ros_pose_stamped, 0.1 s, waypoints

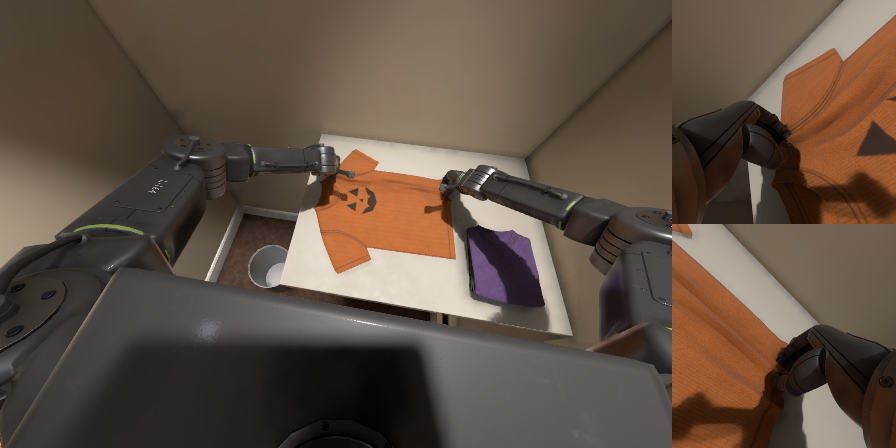R 614 -275 13, 1 0 -100, 100 1 1, 13, tips 13 27 104, 18 53 105, 4 54 104, -11 54 102, -23 56 92. L 613 103 12, 0 0 -100, -100 0 0, 3, tips 14 -36 101, 18 -50 104, 3 -53 104, -10 -53 102, -23 -54 92. Base. Camera 114 11 639, 45 8 -89, 17 -99 0
right_pose: {position: {x: 0.6136, y: -0.2751, z: 0.0127}, orientation: {x: 0.704, y: 0.710, z: 0.005, w: 0.002}}
right_gripper: {position: 0.0135}
right_thumb: {thumb_x: 0.0127, thumb_y: 0.0272, thumb_z: 0.1037}
right_index: {index_x: 0.0176, index_y: 0.0529, index_z: 0.1046}
right_middle: {middle_x: 0.0036, middle_y: 0.0537, middle_z: 0.1044}
right_ring: {ring_x: -0.0106, ring_y: 0.0537, ring_z: 0.1021}
right_little: {little_x: -0.0232, little_y: 0.0555, little_z: 0.0920}
left_pose: {position: {x: 0.6128, y: 0.1028, z: 0.0117}, orientation: {x: 0.707, y: -0.707, z: 0.000, w: 0.001}}
left_gripper: {position: 0.0029}
left_thumb: {thumb_x: 0.0137, thumb_y: -0.0361, thumb_z: 0.1008}
left_index: {index_x: 0.0177, index_y: -0.0499, index_z: 0.1036}
left_middle: {middle_x: 0.0035, middle_y: -0.0534, middle_z: 0.1039}
left_ring: {ring_x: -0.0105, ring_y: -0.0525, ring_z: 0.1024}
left_little: {little_x: -0.0230, little_y: -0.0539, little_z: 0.0916}
base: {forward: 0.0000, left: 0.0000, turn_left: 0.000}

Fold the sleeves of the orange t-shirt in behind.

right_pose: {position: {x: 0.6136, y: -0.2751, z: 0.0087}, orientation: {x: 0.707, y: 0.707, z: -0.001, w: 0.000}}
right_gripper: {position: 0.0233}
right_thumb: {thumb_x: 0.0127, thumb_y: 0.0207, thumb_z: 0.1047}
right_index: {index_x: 0.0176, index_y: 0.0566, index_z: 0.1054}
right_middle: {middle_x: 0.0036, middle_y: 0.0562, middle_z: 0.1047}
right_ring: {ring_x: -0.0105, ring_y: 0.0563, ring_z: 0.1021}
right_little: {little_x: -0.0232, little_y: 0.0576, little_z: 0.0919}
left_pose: {position: {x: 0.6121, y: 0.1024, z: 0.0101}, orientation: {x: 0.707, y: -0.707, z: -0.001, w: 0.000}}
left_gripper: {position: 0.0037}
left_thumb: {thumb_x: 0.0131, thumb_y: -0.0339, thumb_z: 0.1023}
left_index: {index_x: 0.0177, index_y: -0.0504, index_z: 0.1042}
left_middle: {middle_x: 0.0034, middle_y: -0.0516, middle_z: 0.1038}
left_ring: {ring_x: -0.0105, ring_y: -0.0504, ring_z: 0.1024}
left_little: {little_x: -0.0229, little_y: -0.0529, little_z: 0.0916}
base: {forward: -0.0003, left: -0.0001, turn_left: 0.000}
